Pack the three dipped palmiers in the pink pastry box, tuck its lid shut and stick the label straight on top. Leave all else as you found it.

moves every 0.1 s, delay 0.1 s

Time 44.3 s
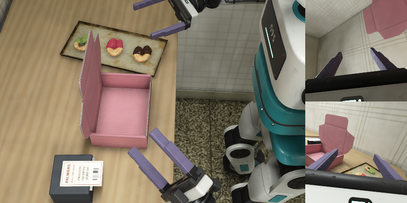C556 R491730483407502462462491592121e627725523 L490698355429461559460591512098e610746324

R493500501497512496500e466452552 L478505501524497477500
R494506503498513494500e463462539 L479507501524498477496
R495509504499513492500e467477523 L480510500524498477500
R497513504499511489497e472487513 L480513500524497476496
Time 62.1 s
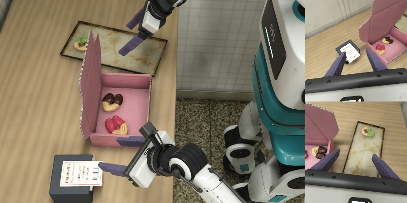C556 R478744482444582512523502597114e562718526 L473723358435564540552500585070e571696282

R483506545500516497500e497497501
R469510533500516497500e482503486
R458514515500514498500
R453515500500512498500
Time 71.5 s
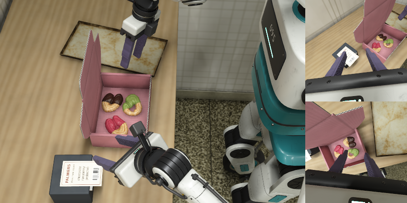C556 R484730445479597484561525575057e535710503 L471721362448567553572502569059e563697285

R497483519486518487500e503482524 L495494507497518498500
R495484518486518487495e505482524 L495495507497518499496
R492486518486518488500e506482523 L495495507497518499500
R489488518486518488496e507483522 L495495507497518499496
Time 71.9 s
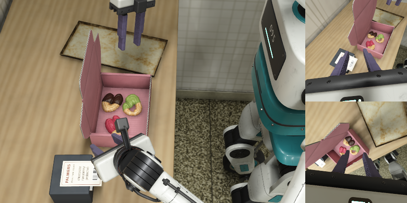C556 R482723453492594467584524549046e537702513 L468718365466571562589502546049e552697292

R487489518486519487500e506483519 L495495507497518499500
R485489518486519488497e506485516 L494495506497518499495
R484490518486519488500e505491511 L494495505497518499500
R483491517486518488497 L494496505497518499496
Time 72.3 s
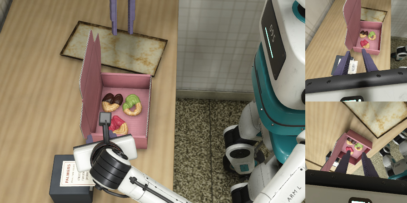C556 R476718461497586450597514518039e539696520 L466716368486574566598502519040e540694302

R478493513488516490500 L488497507497517499500
R473496509490513492500 L481500509497515499500
R469502502495508495500 L474504511498509499500
R469507496 L470507510499503500500
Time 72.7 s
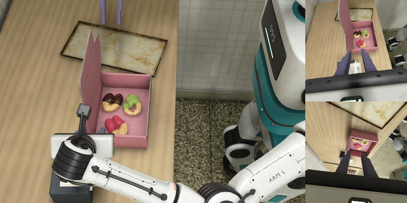C556 R466716466496577436600500494036e535693515 L460715371504576565600500494036e527685319

R480505495 L480506505
R493502498 L492503501
R500500500500500501500
hold
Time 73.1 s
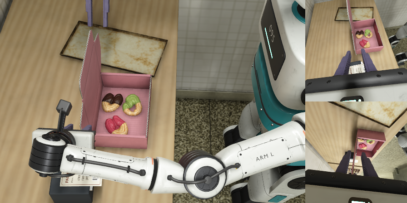C556 R459717465496577436600499493036e532691511 L453717374505576564600500493036e524681326

R499502499500500500497 L499502501500500500497
R499509493 L500509507500500500497
R499517486 L500516514
R499521483 L500521517
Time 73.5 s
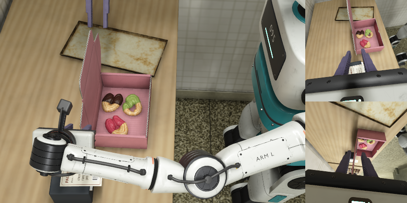C556 R459720463496576436600499493036e532693510 L453719376504577564600500493033e524684327

R499521483500500500497 L500521518500500500497
R498520484 L501521517
R498518485 L500518516
R499511490 L500511510
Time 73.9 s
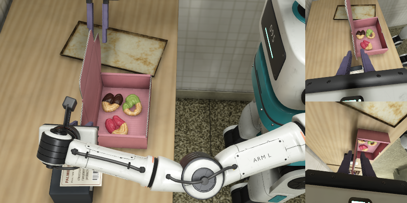C556 R458729456496577436600499494030e532698507 L454729383504577564600500493030e524689329

R500504497
hold
R500500500500500501470 L500500499500500500470
R500500500
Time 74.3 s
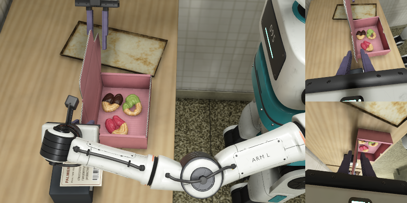C556 R458731454496576436600500494030e532699507 L454730385504577564600500493030e524690330

hold
hold
hold
hold
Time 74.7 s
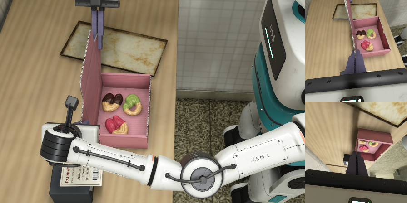C556 R458731454496576436600500494002e532699507 L453730385504577564600500493002e524690330

hold
hold
R502500500500508500500 L502500500500492500500
R504500500500516500500 L504500500500484500500
R506500499500519500500e521514522 L506500500500482500500e519517467
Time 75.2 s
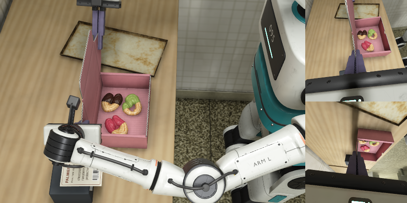C556 R459731454488576437598500482002e536703512 L454730385496577564600501505002e528695323

R505500499500519499500 L506500501500481499500
R505500499500518499500 L505500501500481499500
R505500498500518500500 L505500501500481500500
R504500497500519500500 L505500502500481500500
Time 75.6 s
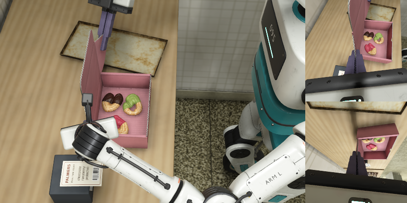C556 R461731453471576442589500455002e545707519 L456730385478576561594501533002e535700311

R504500497500519499500 L505500502500481499500
R504500497500519499500 L504500502500481499500
R504500497500519500500 L504501503500481500500
R504500497500519500500 L505501503500482500500
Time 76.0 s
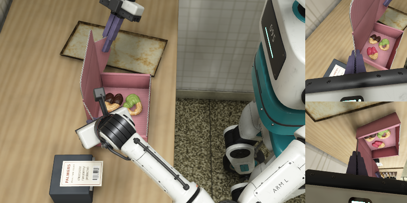C556 R463731452455576454572501431002e549710522 L458730387461576552580501559002e540702306

R505500496500518501500 L505501503500482501500
R505501496500518502500 L505502503500482502500
R505502496500518503500 L506502503500482503500
R505502496499518503500 L506502503501482503500
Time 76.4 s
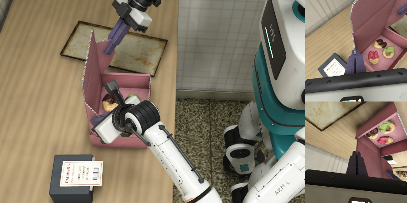C556 R465731450441574468550503413002e551713521 L461731388445574539561503579002e542704306

R506502496499518503500 L506503503501482503500
R506503496499518504500 L506503504502482504500
R506503495499517505500 L506504504502483505500
R506504495498517506500 L506505503502483506500
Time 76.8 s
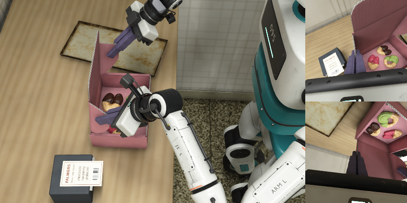C556 R467732448429568485524504403002e551719515 L464731390431568524537504593002e542710310

R506504496498517507500 L507505503503483506500e498514516
R506505496497515507500 L507506503504484507500e500515515
R507506496497514509500 L507506503504485508500
R508507497497513511500 L509508502504488511500
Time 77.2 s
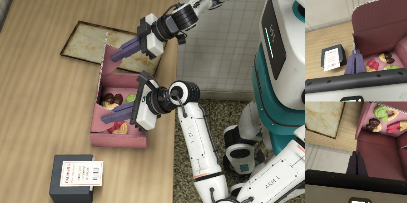C556 R470733446418557501499501400002e552727507 L467733391418557509512502599002e542717317

R509508497497510512500 L510509501504490512500
R510509498498507514500e518513500 L510510500503493514500
R511510500500504515500 L510511500503496515500
R510511500501501516500 L510512499502499515500
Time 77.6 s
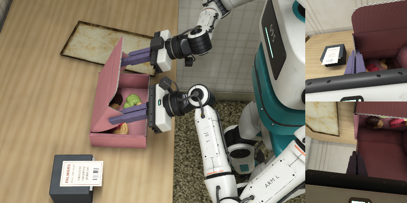C556 R475737445408537510488497401002e560733506 L471737392407537503502497600002e550726318

R509512500501500516500 L509512498501500516500
R508511501502499514500 L508512498500501515500e516508492
R507510501503498512500 L507511498499502513500
R505509502504497510500 L505509498497504510500
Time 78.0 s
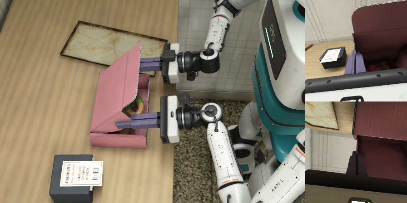C556 R478742445401514508492498400002e569736510 L475741392401514505504498600002e557730315

R504507501504496507500 L504507498496504508500
R502504501503498503500 L502504499498503504500
hold
L500501500
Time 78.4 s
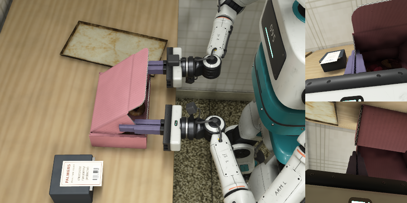C556 R480743445400507505495502400002e571735513 L476743391401507509509502600002e559730312

hold
L500501500500500500514
hold
R500501500500500499500
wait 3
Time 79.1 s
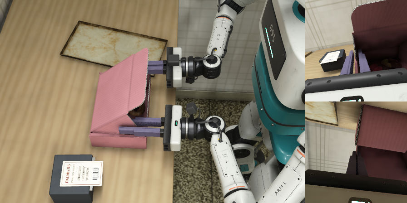C556 R480743445400507505496502400002e571735513 L476743391401507509509502600016e560730312

L502500499
L517498498500499500500
L533497497
L538495495497498498500e513504494
L533493492493497497500e508502496
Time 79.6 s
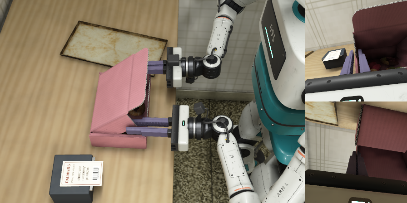C556 R480743445400507505496502400002e571735513 L486743390401508508508503600016e564731310

L516492489488496496500e501499498
L499492486485496495500e493496500
L491492485483496494500e488494501
L490491485483496493500e487494502
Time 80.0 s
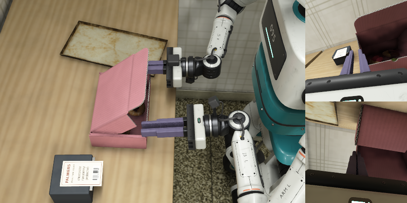C556 R480743445400507505496502400002e571735513 L491739385401515500503521598016e562730310

L490490486483496493500e485493504
L490488487483497493503e484491504
L488484491483500494500e483487501
L485479496483504495505e481483498
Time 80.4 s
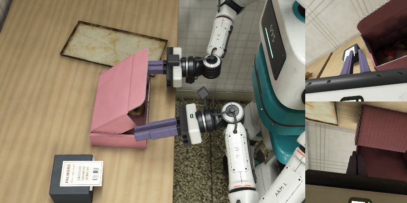C556 R480743445400507505496502400002e571735513 L487734379403524491503546589016e556726310

L483476499483506495500e480480496
L483474500484507495503
L483473501484508495500
L483474501484508495500
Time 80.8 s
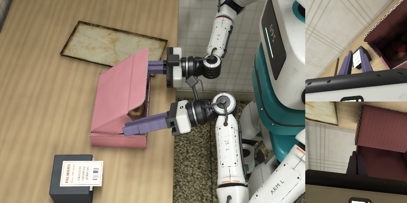C556 R480743445400507505496502400002e571735513 L480723378405529493515566574024e547716309

L482474501484508495500
L483474501484508495505
L484474501484508495500
L486476503485509495503e486471498
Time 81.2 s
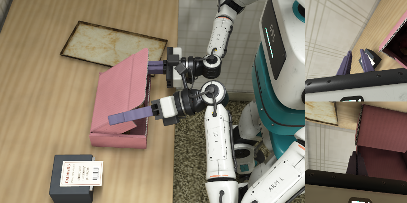C556 R480743445400507505496502400002e571735513 L472712379406535497529580553029e540705308

L493483510486510496500
L502490518487512496503
L509497525488514495500
L514501529490515495503
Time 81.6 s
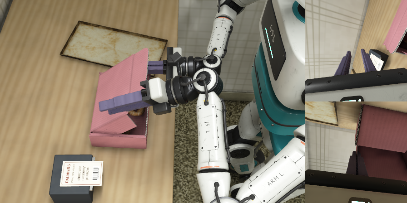C556 R480743445400507505495502400002e571735513 L470705384409542504541587529035e535697310

L516503531490515495500
L517504530490514496500
L520508528491512496500
L524513525493510497500
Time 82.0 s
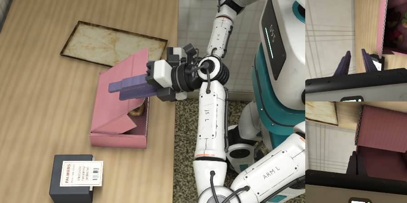C556 R480743445400507505496502400002e571735513 L478707398414549516551586505038e531694315

L527519520497506498500
L526524514499502499500
L518527508e501513507
L510530505500500499503e504513501
